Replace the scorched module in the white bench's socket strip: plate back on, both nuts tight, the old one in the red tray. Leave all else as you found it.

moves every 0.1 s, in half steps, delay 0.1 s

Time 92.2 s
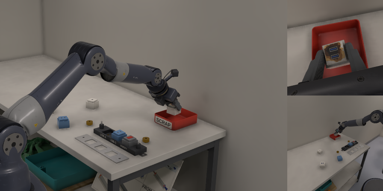C520 R534676703547571552574500433041e454605614

R500542500
R499534497
R499526497
R499516497
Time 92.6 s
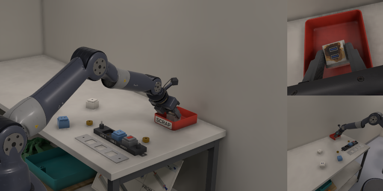C520 R535685703547571552574500433041e456610616

R499512497
R499506497
hold
hold
R499498497
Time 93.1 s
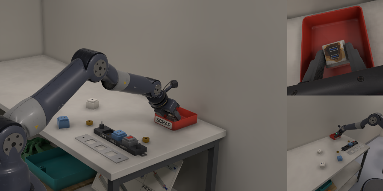C520 R535687704547571552574500433041e456611616

hold
hold
hold
R499498497500500500512
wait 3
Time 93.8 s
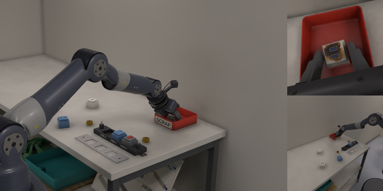C520 R535687703547571552574500433047e456611616

R498490499
R498476499
R486460501500498500511
R456448505500494500500
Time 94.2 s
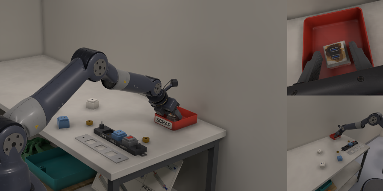C520 R535685704547571552574500433053e456610616

R422452509499490502500
R395472513497488501500
R379492516497486501500
R375500515497484501500
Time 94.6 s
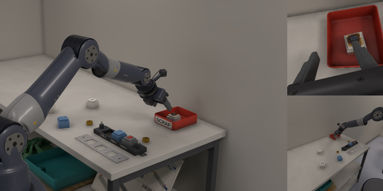C520 R519677706543572554578500438064e447598614

R372500516499484502500
R371498518499484502500
R372498516499484502500
R375498516499486502500
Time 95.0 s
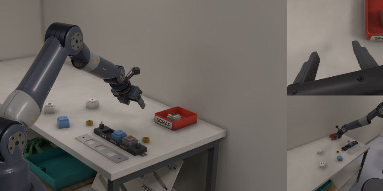C520 R491677710536573558585499448064e435589615

R375498516497486501500
R372498516498484499500
R372498516500484500500
R372498516499484502500
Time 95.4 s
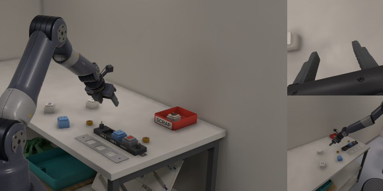C520 R464678714530573561591499458064e423584616

R375498516499484502500
R372498516499484502500
R375500516499484502500
R372500516499484502500
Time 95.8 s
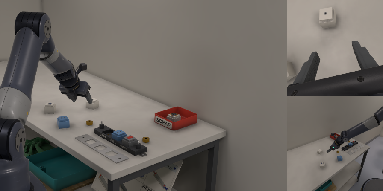C520 R436678718522574564595499469064e412582617

R380500514499486502500
R393500512501486503500
R416504511501488503500
R447512505
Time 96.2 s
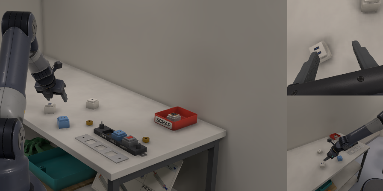C520 R410678721514575565598500479064e401582618

R477514501500496500500
R494506499
hold
hold
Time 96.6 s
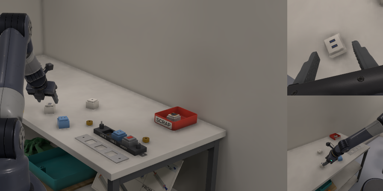C520 R403680723511575566598500483064e398584619

R501506503497494501492
R501512510496486500500
R503518515496480500500
R503522520495478502500
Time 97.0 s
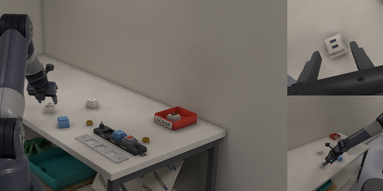C520 R402682724508576565599500488056e399585621

R503522520495484502500
R500522516
R499520513500498500500
R500516509
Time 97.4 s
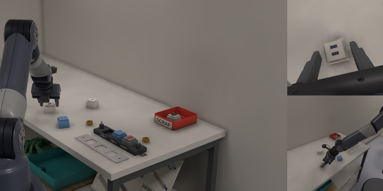C520 R403687728500578562600500499056e402591625

R500506504
R500500500
R501498498
hold
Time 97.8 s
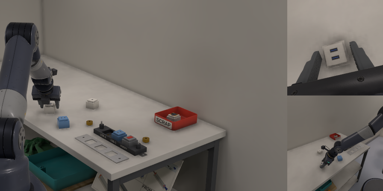C520 R403689730500578562600500499056e402593627

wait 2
R499498497500500500460
R499498497500500500460
R501498498500500500460
R501498498500500500460
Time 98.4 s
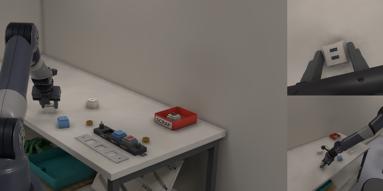C520 R403689730500578562600500499046e402593627

R501498498500500500490
R499498497500500500490
R499490497500500500490
R499472497
R502450496
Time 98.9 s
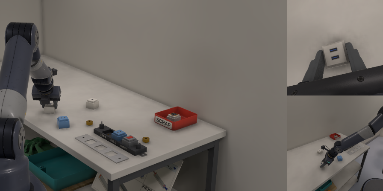C520 R403689730500578562600500499041e402593627

R508430493500502500500
R526430478498510499500
R551448453496520498500
R572470435496528498500
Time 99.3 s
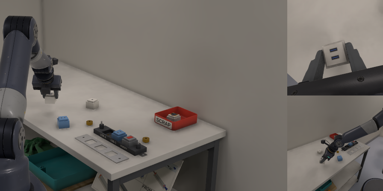C520 R405676728502579562600500496041e402585621

R586486422496534498500
R590498420496536498500
R592500416499538497500
R591498418499536497500
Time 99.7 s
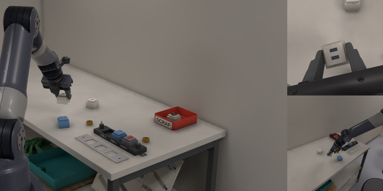C520 R423673712517580557596499472041e406577611

R592498416498534499500
R588498419500534500500
R592498416501534498500
R589498417503532499500
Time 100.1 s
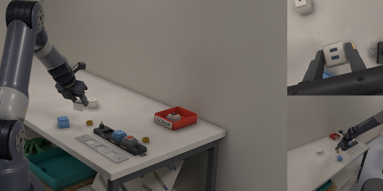C520 R443673694532580551585499448041e411571603

R590498415503532499500
R586502419503530499500
R580510425503526499500
R560524444503520499500
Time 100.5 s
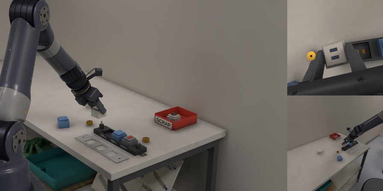C520 R462673676543579544571500430041e416568596

R530542471
R510546490
R502534496
R499518497
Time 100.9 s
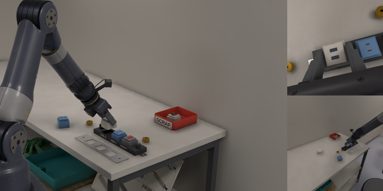C520 R471681669547578540565500424041e421570598

R498506499
hold
R499498497
hold
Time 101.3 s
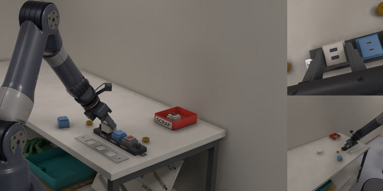C520 R470684669547578540565500424041e422571600

R501498498504502500500
R501498498507502499500
R504498497511500497500
R504498497515500497500
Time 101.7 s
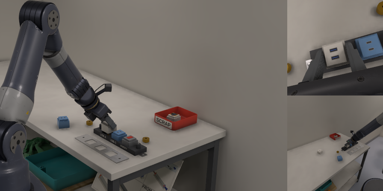C520 R471683669548577543564503423041e422571599

R499502497516500500500
R498502499511500501500
R501504498504500500500
R501506498
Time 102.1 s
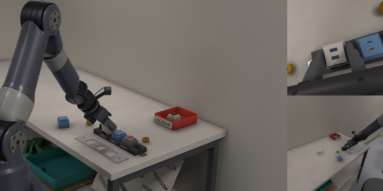C520 R471684669548572550564509424041e423572599

hold
R500500496
R499498493
R499498493
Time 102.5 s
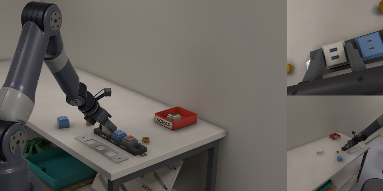C520 R471685669548572550564509424041e423572600

R500500496498500499500
R502504496493500501500
R501508498490500501500
R503508499488500500500
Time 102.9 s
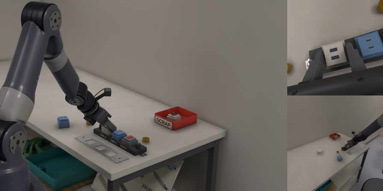C520 R471686669548574548564507424041e423572600

R500508500488500500500
R500510500493500501500
R500510500496500500500
R500508500496500500500
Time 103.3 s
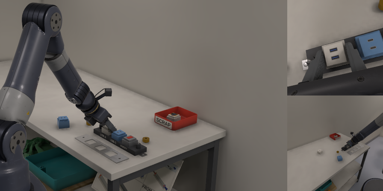C520 R471688669548577543564502423041e423573602

R500504500496500500500
hold
hold
hold
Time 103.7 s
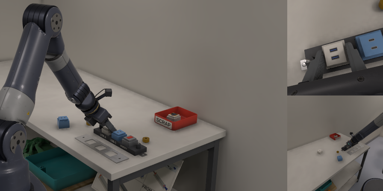C520 R471689669548578541564500423041e423574603

R501498498
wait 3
R499498497500500500510
R499498497500500500508
hold
R500498500
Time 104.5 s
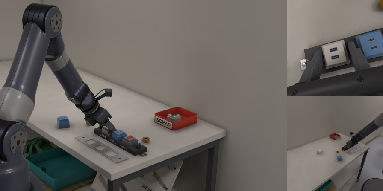C520 R471689669548578540564500423049e423574603

R500494500
R501478498
R500464491493496496526
R500458479478486490500
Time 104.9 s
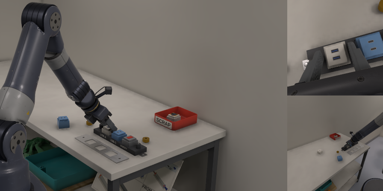C520 R471687669548578541564500424049e423573602

R497462473466476488500
R493474467457468490500
R493486464454464493500
R493492462455460495500
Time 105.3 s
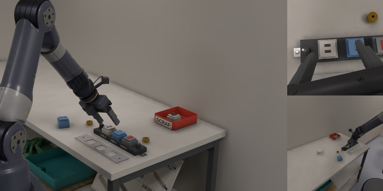C520 R470679663548583528577476441075e419569596

R493498462453458502500
R493500464458456506500
R492502466459452512500
R490502465464448516500
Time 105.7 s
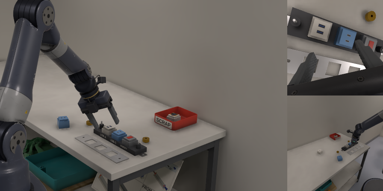C520 R468679655540591513591463479075e419568594

R489502466469446519500
R487500465471442523500
R487502465477442526500
R488504468485440528500
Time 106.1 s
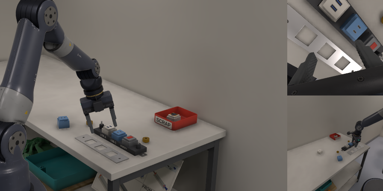C520 R465680648522598503594478526075e422567592

R489510471491442529500
R492522477496452523500
R495532484498466515500
R496532491
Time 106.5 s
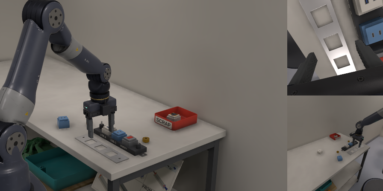C520 R463683643503600502579497561075e426568591

R497524496499496502500
R499512497
hold
hold
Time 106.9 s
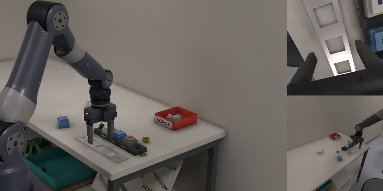C520 R463688642501600501577499564075e429570594

hold
R501508498500500500495
R501518498
R501524498
R499526497
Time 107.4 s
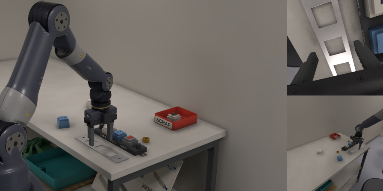C520 R463690642501600501577499564070e430571595

R499524497
R501516498
R499508497
hold
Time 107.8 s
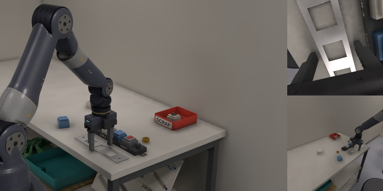C520 R463695642501600501577499564070e431573597

hold
hold
R500498500503500499460
R500498500503500499460
R499498497500500500460
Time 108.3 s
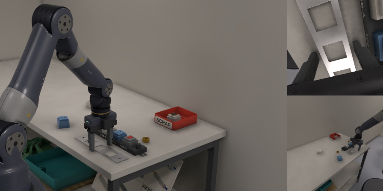C520 R463695642501600501577498564066e431573597

R499500497500500500460
R499500497500500500490
R499500497500500500490
R501490498500500500490
R501474498
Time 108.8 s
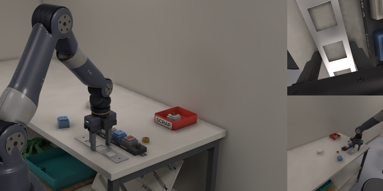C520 R463695642501600502577498564055e431573597

R505452503
R513432509
R532436525
R555460546
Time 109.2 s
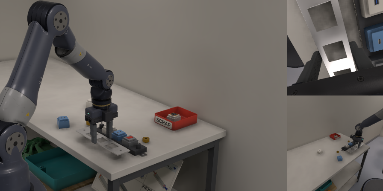C520 R465686643501600502577498564055e429570593

R563482555
R555494546
R538502530
R521508516
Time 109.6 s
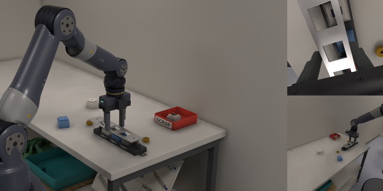C520 R477680654501600501577499564055e434575598

R508506507
R502502501
hold
R499498497
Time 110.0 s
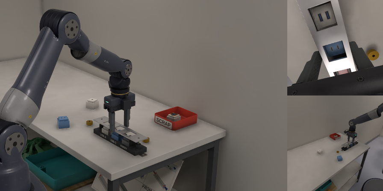C520 R480682656501600502577498564055e436577600

hold
R499500497
R499504497
R499506497
R498506499
R498508499
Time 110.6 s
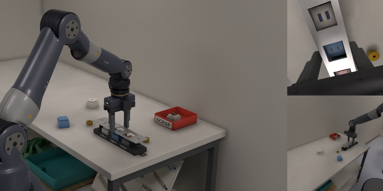C520 R480682656501600502577498564055e437578600

R499508497
R499508497
R499508497
R499508497
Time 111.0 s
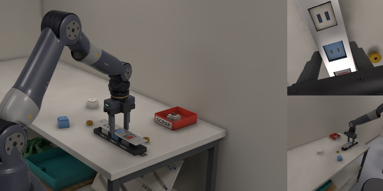C520 R479685656501600502577498564055e437579601

R499506497
R499504497
hold
R499498497
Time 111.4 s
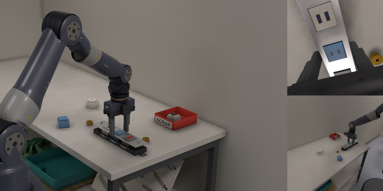C520 R479686656501600502577498564055e437579602

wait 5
R500498500500500500511
hold
hold
hold
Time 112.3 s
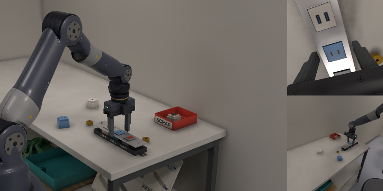C520 R479686656501600501577498564066e438579602

hold
R496488500
R491474509500500500479
R472472535500504500500
R446482564499510502500
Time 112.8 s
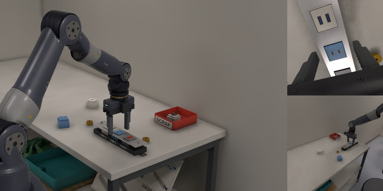C520 R479684657501600501577498564063e436578601

R431492583499514502500
R427498590500514500500
R426500589501514498500
R425500591502514501500
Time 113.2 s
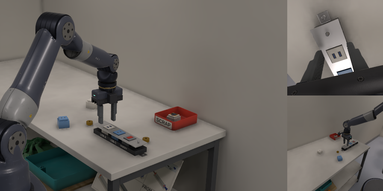C520 R465681674501600501582499557045e431582610

R432504581502512501500
R445510566500510500500
R462514543500506500500
R481520522502504501500
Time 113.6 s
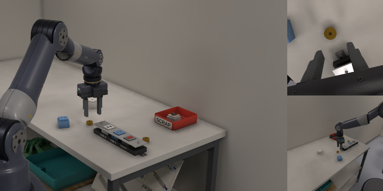C520 R451683692501600501587499549045e424590620

R494514506
hold
hold
R501506498501508498493
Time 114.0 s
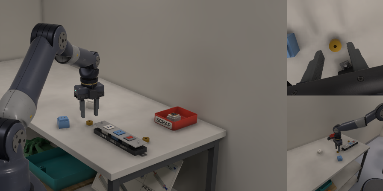C520 R448686695500600501588499547045e424592623

R501516498501514498500
R500524496500516500500
R500528496500514500500
R499526497500508500500
